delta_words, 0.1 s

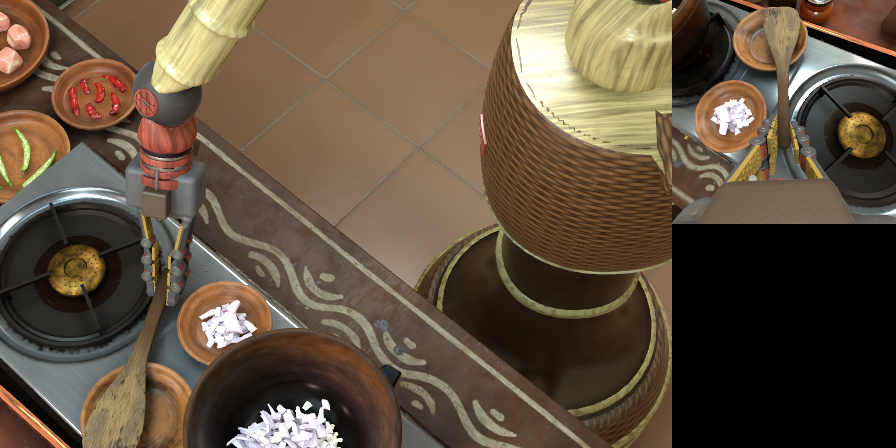R -216 1311 687, -9 88 -46, -98 2 21, 18. Camera 2205, 1 86 51, 100 -1 0

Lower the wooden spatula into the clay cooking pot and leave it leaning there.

R up 1 tipaway 0 close 18
